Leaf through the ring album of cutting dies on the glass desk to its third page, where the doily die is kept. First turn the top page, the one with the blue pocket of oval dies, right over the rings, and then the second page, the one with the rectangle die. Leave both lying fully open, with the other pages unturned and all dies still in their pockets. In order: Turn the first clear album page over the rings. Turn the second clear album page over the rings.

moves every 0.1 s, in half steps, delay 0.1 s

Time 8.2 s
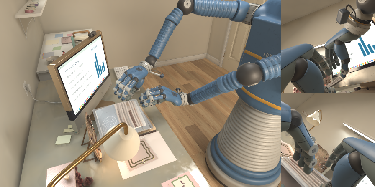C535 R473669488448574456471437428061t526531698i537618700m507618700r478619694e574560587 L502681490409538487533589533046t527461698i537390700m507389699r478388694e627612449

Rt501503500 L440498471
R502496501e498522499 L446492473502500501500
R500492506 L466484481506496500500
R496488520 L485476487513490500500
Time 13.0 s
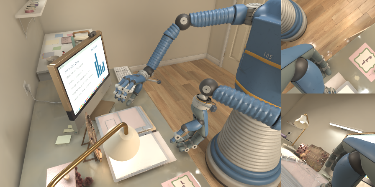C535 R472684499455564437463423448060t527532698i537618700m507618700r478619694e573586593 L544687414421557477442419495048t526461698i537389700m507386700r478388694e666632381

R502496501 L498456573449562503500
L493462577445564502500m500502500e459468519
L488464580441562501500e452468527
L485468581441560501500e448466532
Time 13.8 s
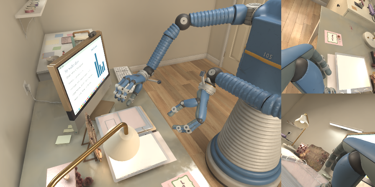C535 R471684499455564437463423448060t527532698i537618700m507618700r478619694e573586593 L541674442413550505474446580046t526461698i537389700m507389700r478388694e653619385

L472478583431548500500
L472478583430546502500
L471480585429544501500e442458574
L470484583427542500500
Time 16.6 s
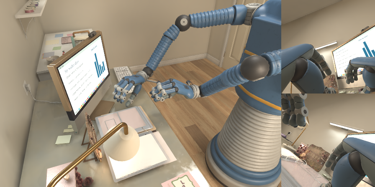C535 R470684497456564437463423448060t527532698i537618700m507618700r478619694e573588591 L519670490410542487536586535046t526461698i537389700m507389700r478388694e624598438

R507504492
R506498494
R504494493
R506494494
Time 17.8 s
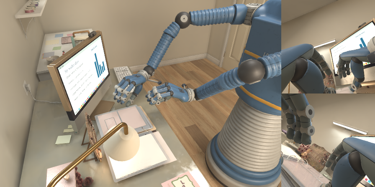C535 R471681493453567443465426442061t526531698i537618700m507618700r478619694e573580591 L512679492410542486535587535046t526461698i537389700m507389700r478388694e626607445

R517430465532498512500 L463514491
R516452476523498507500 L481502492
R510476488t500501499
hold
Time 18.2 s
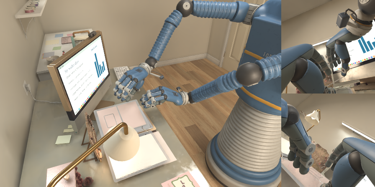C535 R473670488448573456470436429060t526532699i537618700m507618700r478619694e573562588 L504684491411543486536586536046t526461698i537389700m507389700r478388694e627612450

hold
Rt501500500
hold
hold
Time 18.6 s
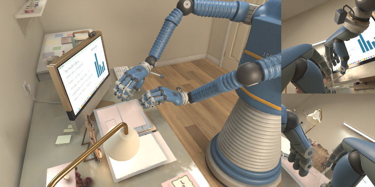C535 R473670488448574457471437428060t526532698i537618700m507618700r478619694e574561588 L504684491411543486536586536046t526461698i537389700m507389700r478388694e627612449

R505494497
R503494497 L503494499
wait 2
L477496487t500495500i500505500m500506500r500505500
L451496476
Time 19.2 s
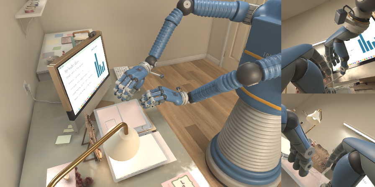C535 R473670488448574456471437428060t526531698i537618700m507618700r478619694e574561588 L504684491411543486536586536046t526461698i537389700m507389700r478388694e627611449

L437494468t500495500i500505500m500506500r500505500
L444494472500500500500t500495500i500504500r500504500
R503494505 L462486480504496501500t500497499m500502499
R497488516 L481480488508492500500t501489497i500507498m500504498r500502500
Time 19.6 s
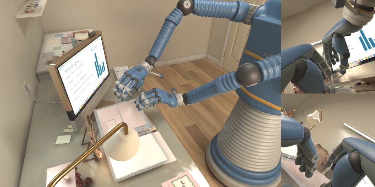C535 R473670488448574457471437428060t526531698i537618700m507618700r478619694e574561588 L494684487411543486536586536034t527456698i537395700m507396700r478394694e628614452

R488480540 L499468491517486499500t500498500i500502500m500501500
R478474564e500510534 L505456489526480498500t500493499i500504499m500502500r500505500
R471468579 L507446485534476498500t501490498i500505499m500503500r500506500
R472468583 L508440480538472499500t499503501i500498500m500499500r500499500e495484503
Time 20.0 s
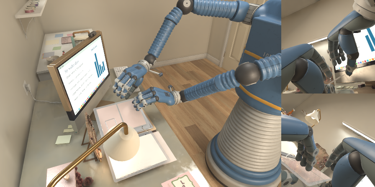C535 R471668494448574457471437428060t527532698i537618700m507618700r478619694e574559592 L492680484412545483533582546026t527450697i537399699m507398699r478397694e627612453

R486466579 L510438474544470499500t499508502i500496501r500497500e495482496
R504466575 L511438466549468498500t499512503
R527462567 L512434455553470498500t500507501
R544460560 L515432446555470498500
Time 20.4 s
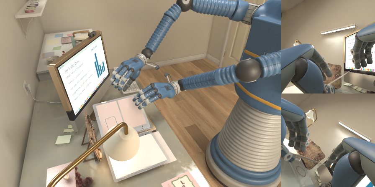C535 R467662508448574456471437428060t527532698i537618700m507618700r478619694e575556601 L493670480416551481524566571030t526454698i537398699m507397699r478397694e625607450

R561462552 L518432436559474499500
R565462547 L519434424563476501500t500499500
R565466539 L527438412566480504500t500497499
R560470531 L535444402567482508500t500496499e525486365
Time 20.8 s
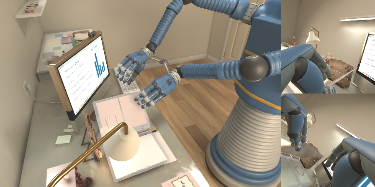C535 R476656519447573457471437428060t527532698i537618700m507618700r478619694e579546612 L496660471419558486510536593034t526457699i537398699m507397699r478397694e624598437

R547478523 L540454391565486512500e540502351
R535482515 L542466385564486516500e554516351
R522490509 L541480387561480521500t500499500e555528377
L542490398554470523500e547538416
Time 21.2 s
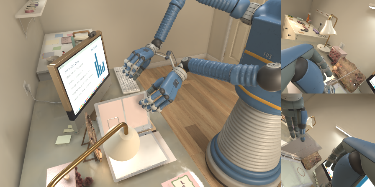C535 R485652524447573457471437428060t527532698i537618700m507618700r478619694e583540620 L502651454417555502500497600031t526454698i537398699m507397699r478397694e631596410

L540502412546458521500e531546461
R502498501500500500500 L537510419539448516500
L537518421536442511500
L541528416536440507500
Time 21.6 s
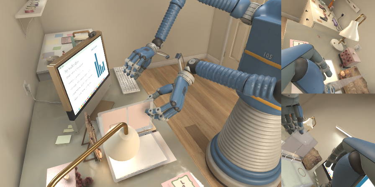C535 R486652525448573456471437428060t527532698i537618700m507618700r478619694e584540620 L508650437410544498481465592030t526453698i537398700m507397699r478397694e638602398

L541540416537440503500
L539548416537442501500
L537558421540444500500e504542520
L536566425544446501500e509544513
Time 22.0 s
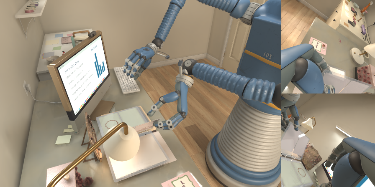C535 R486652524448573456471437428060t527532698i537618700m507618700r478619694e584540620 L515657422414545476453445569030t526453698i537398700m507397699r478397694e639608399

L534576431547450502500e515546507
R504496499 L532582437549454503500e520544498
L527582448551460505500e525544493
L522580457551466505500e526542489
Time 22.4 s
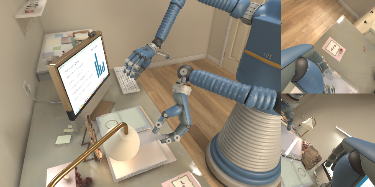C535 R485652525448573457471437428060t527532698i537618700m507618700r478619694e584540620 L521670408423553464436430532030t526453698i537397700m507397699r478397694e643616398

R503496499 L518572468550472507500e527540487
L518560476544478507500
L528536492530486505500
L539514508
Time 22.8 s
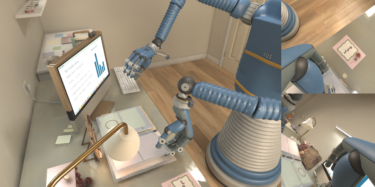C535 R486652524448573456471437428060t527532698i537618700m507618700r478619694e584540620 L525686402428562467437423493030t526453698i537397700m507397699r478396694e650625393

L556500522504500501500
L565498526
L577494530e536528480
L584484534497502501500e538526478
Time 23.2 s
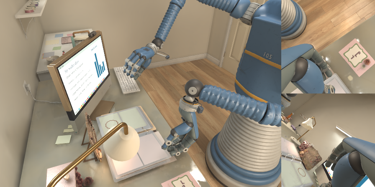C535 R486652525448573456471437428060t527532698i537618700m507618700r478619694e584540620 L534687405428562469438422490030t526453698i537397700m507397699r478396694e658629388

L580466531494510513500e554524462
L570450524488520526500e567518445
L553436512486526533500e576510436
L539428508485528535500e571500438
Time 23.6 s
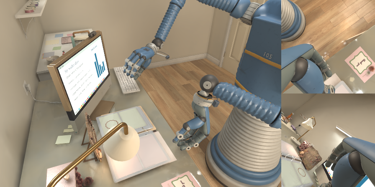C535 R486652524448573456471437428060t527532698i537618700m507618700r478619694e584540620 L546682410422555471443418495030t526453698i537397700m507397699r478396694e667633381

L524434503489524530500e555494452
L514450502491520522500e537494468
L506472500
L502484501
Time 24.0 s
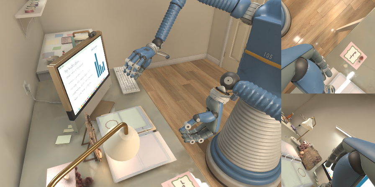C535 R486652525448573456471437428060t527532698i537618700m507618700r478619694e584540620 L551670412409537480461408509030t526453698i537397700m507397699r478396694e679633371

hold
hold
hold
hold
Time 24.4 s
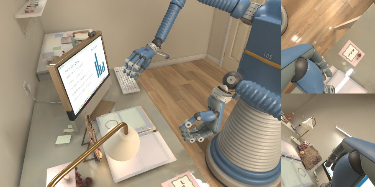C535 R486652524448573456471437428060t527532698i537618700m507618700r478619694e584540620 L551668412408535482463408511030t526453698i537397700m507397699r478396694e679632370

hold
R502496501 L503498499
hold
L501500498
R504498501
L502498501
hold
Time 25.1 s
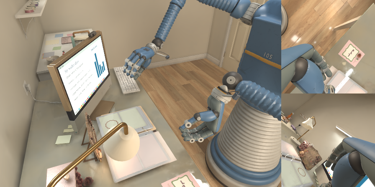C535 R485652525448573456471437428060t527532698i537618700m507618700r478619694e584540620 L550669412408535482463408511030t526453698i537397700m507397699r478396694e679632370

hold
hold
hold
hold
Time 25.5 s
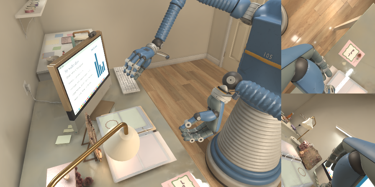C535 R485652525448573456471437428060t527532698i537618700m507618700r478619694e584540620 L550669413408535482463408511030t526453698i537397700m507397699r478396694e679632370

hold
hold
hold
hold
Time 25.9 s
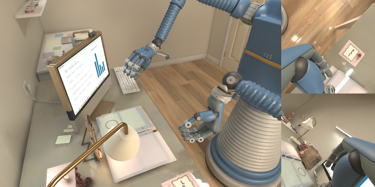C535 R485652525448573457471437428060t527532698i537618700m507618700r478619694e584540620 L550669413408535482463408511030t526453698i537397700m507397699r478396694e679632370

hold
hold
hold
hold
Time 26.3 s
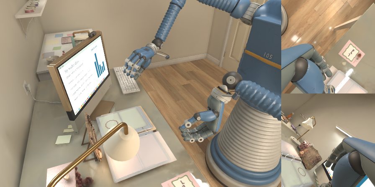C535 R485652525448573457471437428060t527532698i537618700m507618700r478619694e584540620 L550669413408535482463408511030t526453698i537397700m507397699r478396694e679632370

done
